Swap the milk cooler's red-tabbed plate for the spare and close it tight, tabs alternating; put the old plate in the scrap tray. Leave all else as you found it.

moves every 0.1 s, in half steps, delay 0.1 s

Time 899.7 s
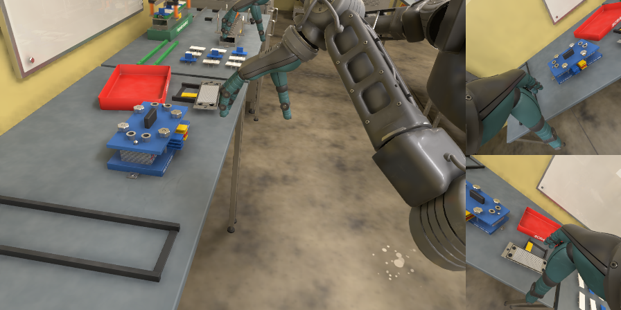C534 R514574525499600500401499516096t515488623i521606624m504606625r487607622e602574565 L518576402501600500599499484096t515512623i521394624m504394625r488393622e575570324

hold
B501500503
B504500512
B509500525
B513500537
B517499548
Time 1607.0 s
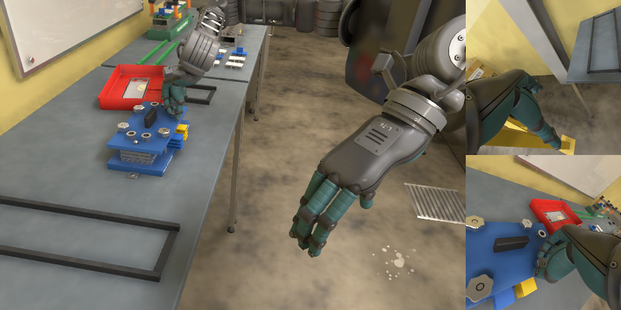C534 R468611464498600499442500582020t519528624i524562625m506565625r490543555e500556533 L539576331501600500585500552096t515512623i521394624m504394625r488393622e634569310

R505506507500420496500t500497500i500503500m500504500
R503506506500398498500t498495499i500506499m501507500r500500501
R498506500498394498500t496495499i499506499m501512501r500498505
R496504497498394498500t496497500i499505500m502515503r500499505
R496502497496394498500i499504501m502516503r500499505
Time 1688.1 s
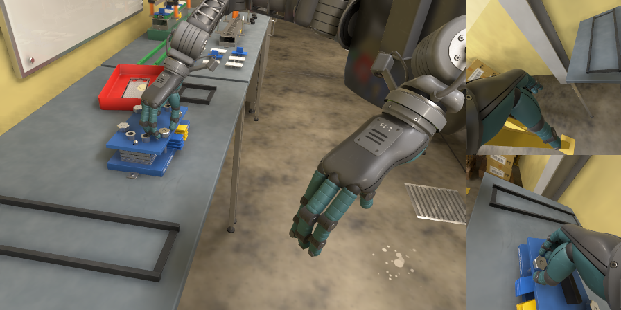C534 R465610439500600499432499427035t515521624i523572626m506571625r490540566e507546544 L539576331501600500585499552096t515512623i521394624m504394625r488393622e633571310

Rt500505500i500494500m500496501
Rt500505500i500494500
R500504500t500505500i500493500m500495500
Rt500504500i500498500m500494500
Rt500499500m500494500
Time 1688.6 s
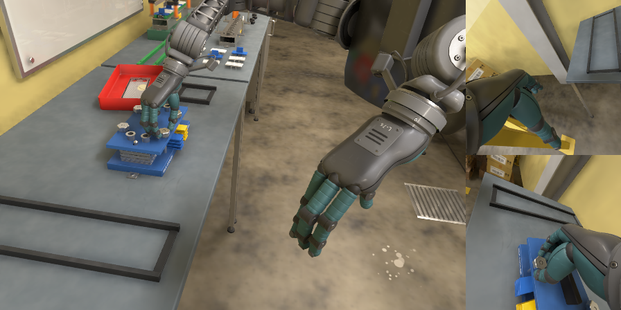C534 R464610439500600499432500426027t515526624i523567626m506568626r490540566e507546544 L539576331501600500585499553096t515512623i521394624m504394625r488393622e633571310

Rt500501500i500497499m500499500
Rt500509498i499491498m500496498r500500499
Rt501519495i499487497m500492496r500500497
Rt502524492i498485495m499490495
Rt502522493r500500497
Rr500500497
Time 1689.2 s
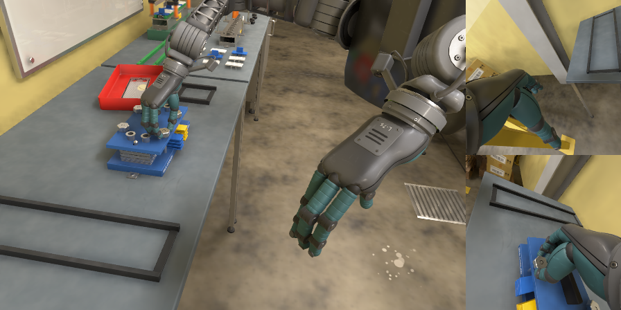C534 R465610439500600500432500427021t515528624i524565626m506564625r490540563e507546544 L539576331501600500585499553096t515512623i521394624m504394625r488393622e633571310

hold
Rr500500497
hold
Rr500501497
R500502500500510500500t503533486i497480493m500485494
R500504500502524500500t504538482i496477491m500483492r500501498
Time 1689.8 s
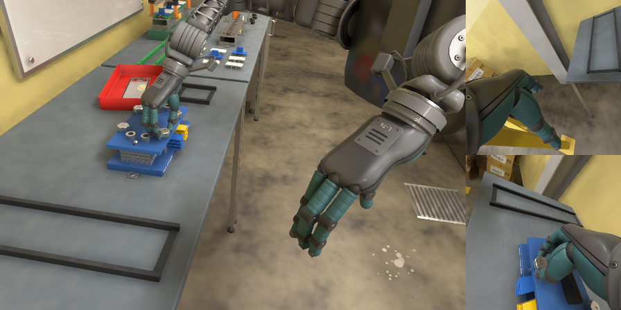C534 R465610439501600500431500427021t515528624i524565626m505564624r490541558e507546544 L539576331501600500585499552096t515512623i521394624m504394625r488393622e633571310

R500506500502542500500t505539481i496476491m500482492r500501498
R500506498502556500500
R498504500502564500500t506539481r500501499
R498504500502568502500
R498506500502566502500e470488447
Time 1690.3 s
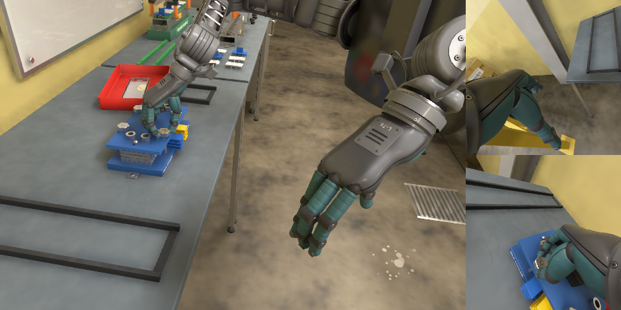C534 R465610439501600500407501464020t514528624i525564625m506563624r490542556e503546539 L539576331501600500585499553096t515512623i521394624m504394625r488393622e633571310

R498504500502562500500
R498504500502544500500
R498504500500520502500t509541480r500501500
R498504502500506502500
hold
